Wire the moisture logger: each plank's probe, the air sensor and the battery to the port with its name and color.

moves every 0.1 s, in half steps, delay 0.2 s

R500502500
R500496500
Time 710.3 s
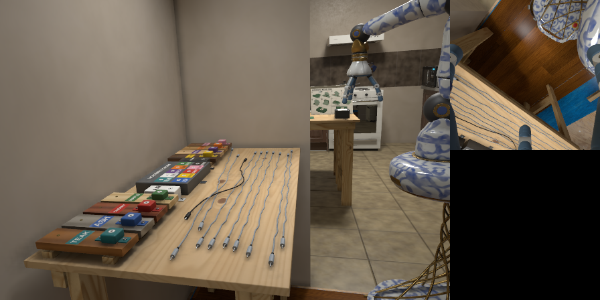C514 R634535577501600501502501400142t500418647i571541647m429541647e690461518

R500484500e502482499
R500468500e502464499
R500458500e501456498
R500458500e501458498
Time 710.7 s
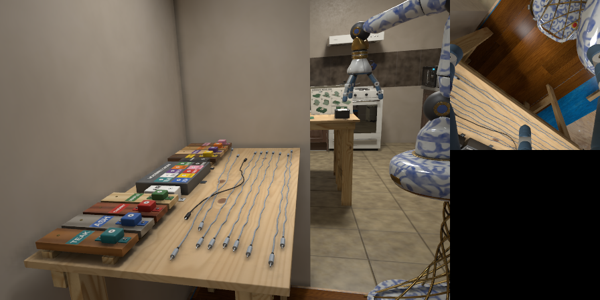C514 R634532577501600501502501400142t500418647i571541647m429541647e690459518

R500464500e502458499
R500480500e500468500
hold
R500502500
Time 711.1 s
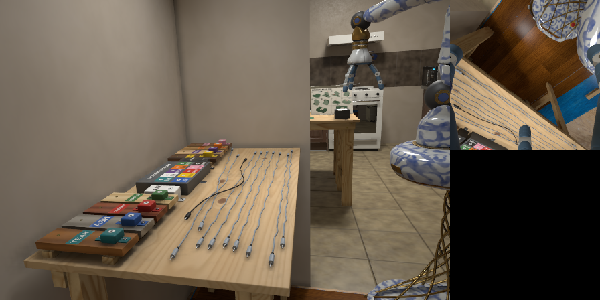C514 R634523577501600501502501400142t500418647i571541647m429541647e690450518

hold
hold
hold
B501500499
B506501497
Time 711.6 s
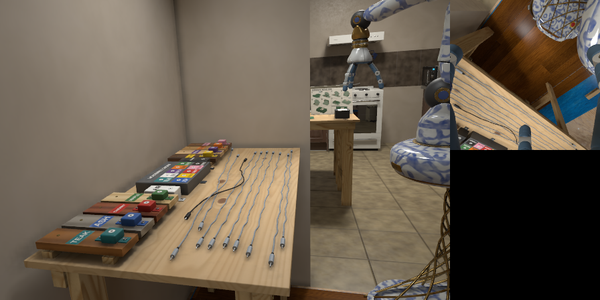C514 R634523577501600501502501400142t500418647i571541647m429541647e690448518

B512502494
B519503490
B525504486
R498502501 B531505483
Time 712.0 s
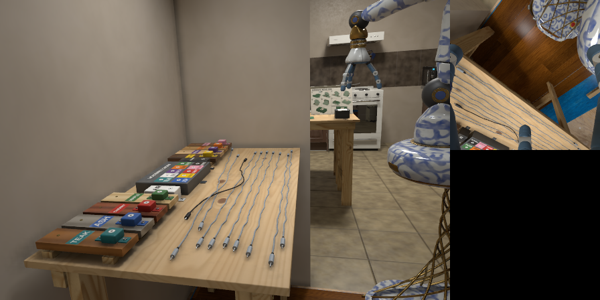C514 R631522577500600501500501400142t500418647i571541647m429541647e685448518

B536506481
B541507479
B543507477
B545507476
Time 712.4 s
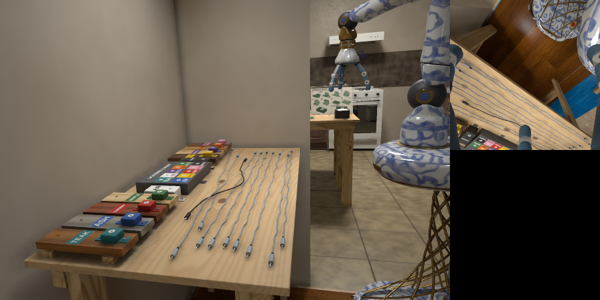C514 R621522578501600501495501400142t500418647i571541647m429541647e674448516

B547507475
B547507475
B546507475
B544507477
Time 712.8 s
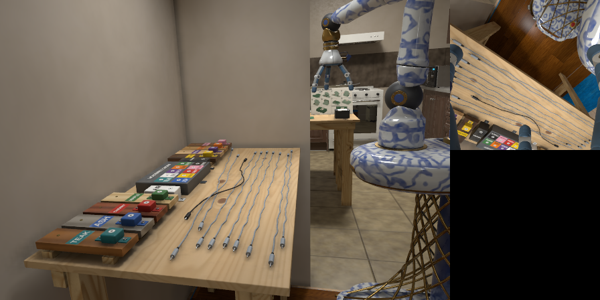C514 R605522581501600501488501401142t500418647i571541647m429541647e654448515

B541506478
B537505480
B532505483
B527505486
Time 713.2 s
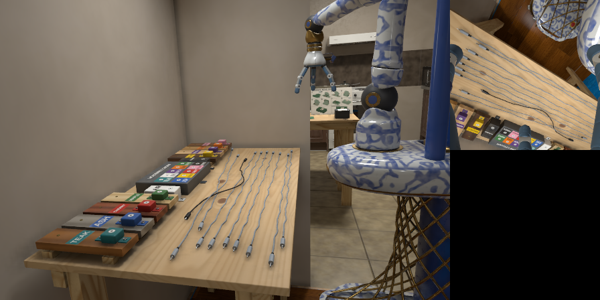C514 R590522584501600501481501402142t500418647i571541647m429541647e634448515

B521504489
B514502492
B508501495
hold
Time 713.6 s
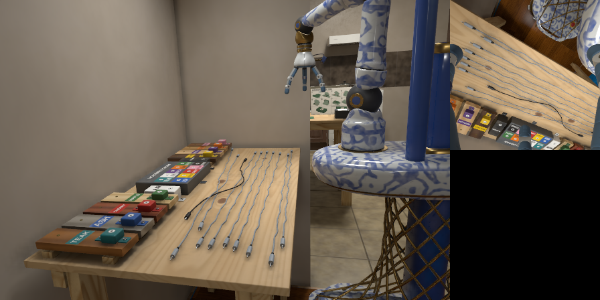C514 R582522586501600501477501403142t500418647i571541647m429541647e622448516

hold
hold
hold
hold
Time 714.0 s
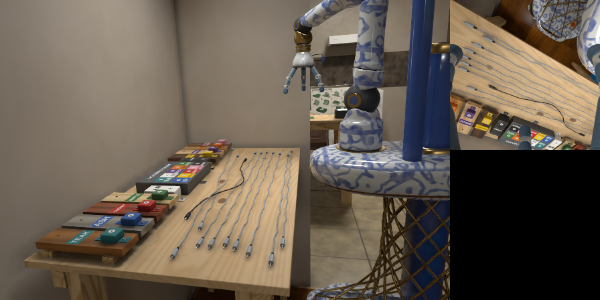C514 R581522587501600501476501403142t500418647i571541647m429541647e620448516

hold
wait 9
R484512481497504499500t500503500i498499500m502499500
R466522462495510499500t500508500i493496500m507496500
R446532441492516498500t500512500i490494500m510494500
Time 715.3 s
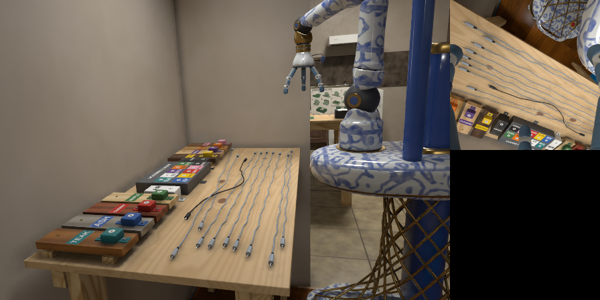C514 R580523585501600500475500403142t500419647i570541647m430541647e620448516

R430540425489518497500t500510500i491495500m509495500
R426544418486520497500t500508500i491495500m509495500
R425546417486520497500t500506500i491495500m509495500
R425544417487520498500t500505500i491495500m509495500
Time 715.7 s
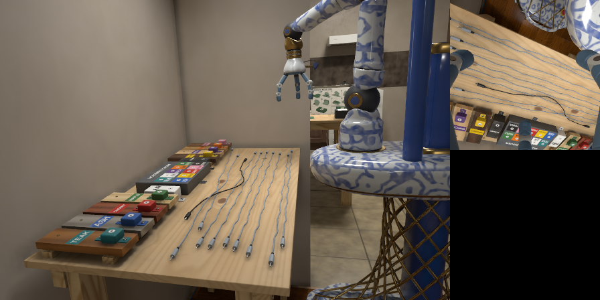C514 R566531570503600492462494408120t500432647i559534647m441534647e617448517

R423544418487520498500t500506500i491495500m509495500
R423544418487522498500t500507500i491495500m509495500
R423546418487522498500t500507500i491494500m509494500
R425546417487520498500t500508500i491494500m509494500
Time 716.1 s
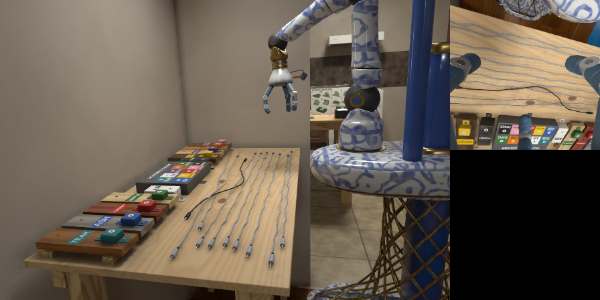C514 R549540552504599484448488415098t500440647i548528647m452528647e610448522

R423544418487520498500t500508500i490494496m510494496
R423544418486522499500t500508499i490494491m510494491
R423546418486522499500t500508500i489494488m511494488
R424544420487522498500t500510496i490495490m510495490
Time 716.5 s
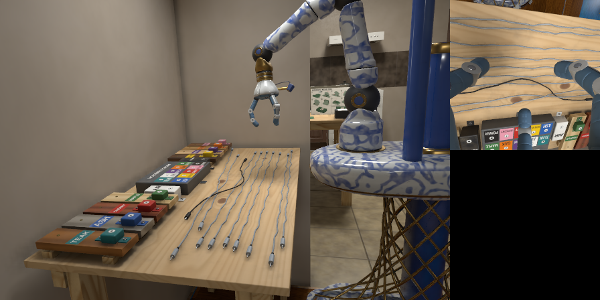C514 R535548535503597476437483424076t500448647i537521645m463521645e601449526

R423544418487522498500t500512492i490495494m510495494
R423546418487522498500t500511488i491495497m509495497
R423546418488520500500t500511490i494496499
R423544418487520501500t500509493
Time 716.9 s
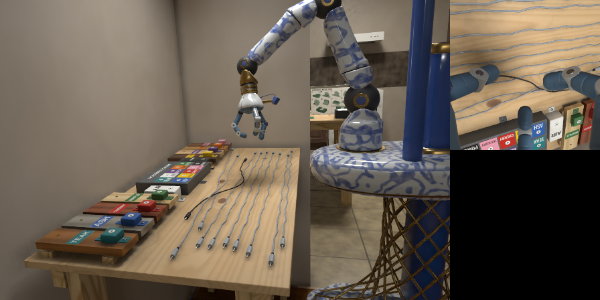C514 R518558517501594467425479437048t500462641i525514634m475514634e586453530

R423544418486522499500t500508498
R423546418487522498500t500506499
R423546418488522500500t500503501
R427544420488522500500t500499500i491495495m509495495
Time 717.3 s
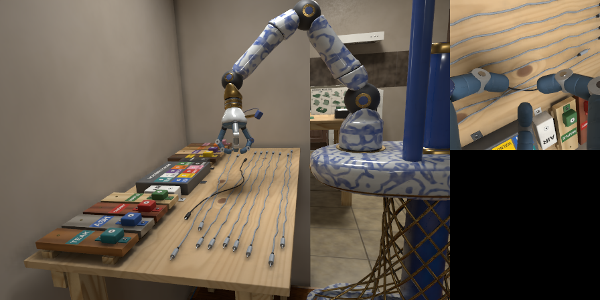C514 R502567499498591458416475451033t500473633i520511633m480512633e570461531

R430546425488520500500t500502500i500500499m500499500
R438548435490516499500i501501501m498501501
R446548444491514501500
R453548453494512501500
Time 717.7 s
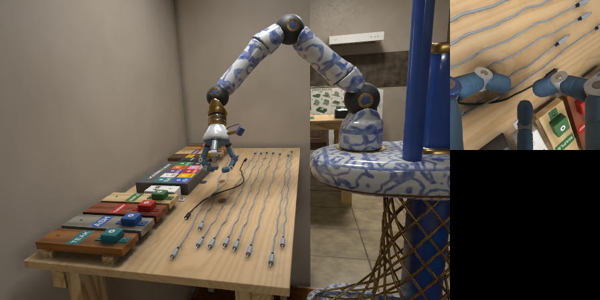C514 R486576481493587452410474466026t500475633i517509631m483509631e555472527

R459550459494510501500
R461552462494510501500
R464550468496508500500i501500500
R473540474497506502500
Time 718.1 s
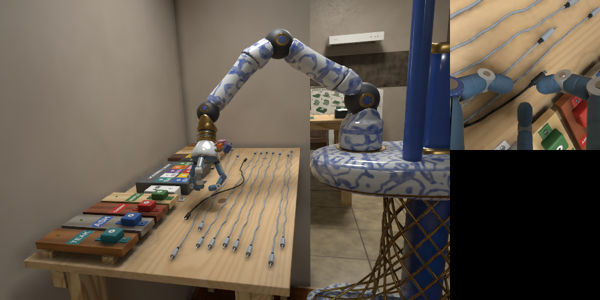C514 R477587471490585448407474475030t500477633i519511633m480511633e545483523

R482530481498506501500
R489516490
hold
hold
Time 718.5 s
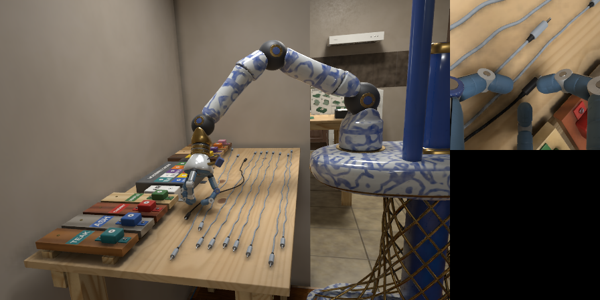C514 R472594465488584447406474480030t500477633i520511633m480511633e540492520

hold
R489512502498498501500i499500500m501500500
R479520501497496499500t500507496i490495494m509495494
R478524502499494498500t500502500i498499500m502499500
R481522500499494498500t500506497i493496496m507496496
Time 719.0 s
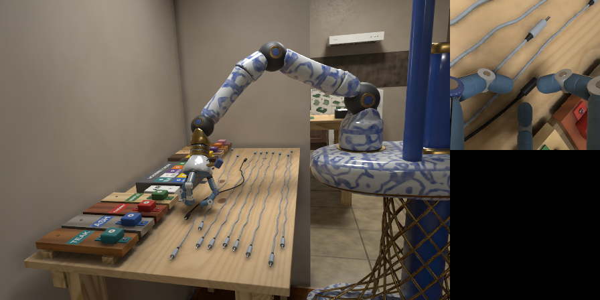C514 R470596465488584447406473479029t500477633i520511633m481511633e538496519

R486520499t500513493i484491488m516491489
R491520501t500501500i498499500m502499500
R497518499500500500500t500496504i506503505m494503505
R500514500
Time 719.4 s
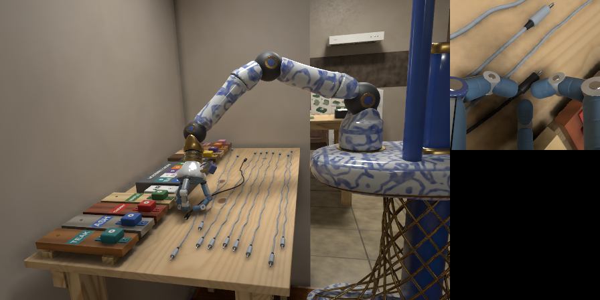C514 R467599465491583446406474476010t500485629i510506628m489506628e535501519

Rt500495503m493504504
R498510501t500495503m494504503
Rt500494503m493504503
Rt500493503m492505504
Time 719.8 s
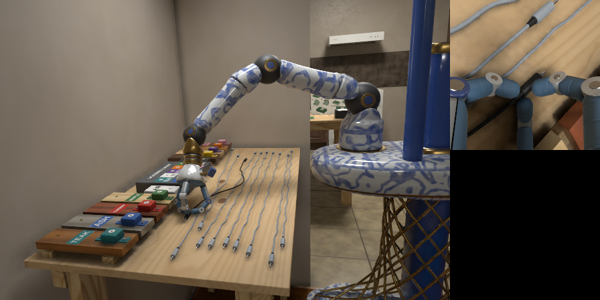C514 R466601465491584446406474476015t500485631i515509632m488507630e535503518

Rm491505504
Rt500493504m491506505
Rt500500503i498499500m497502503
Rt500504502i496498500m502499502
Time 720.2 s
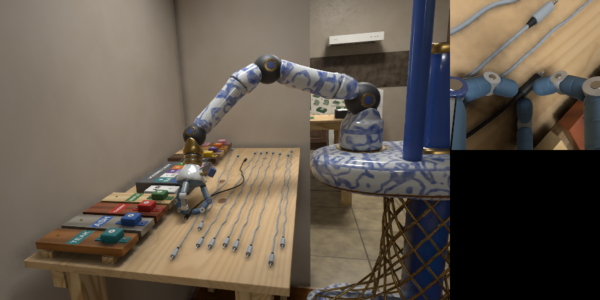C514 R466601465491584446406474476018t500483631i516509632m487507631e535503518

Rt500505501i496498500
Rt500505500i496498500m503498501
Rt500505500i496498500m504497500
Rt500505500i496498500m504497500
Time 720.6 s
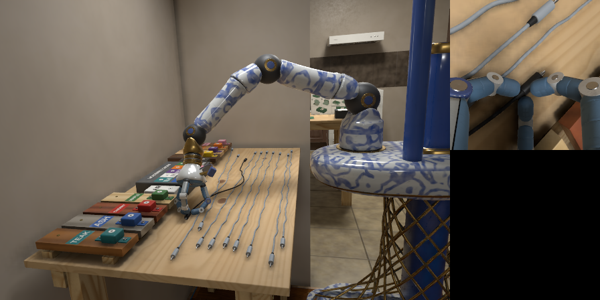C514 R466601465491584446406474476012t500486633i513507633m489507633e535503518

Rt500502500i501500500m504497500
Rt500502498i498499499m502498498
Rt500504497i495497498m505496496
Ri494497498
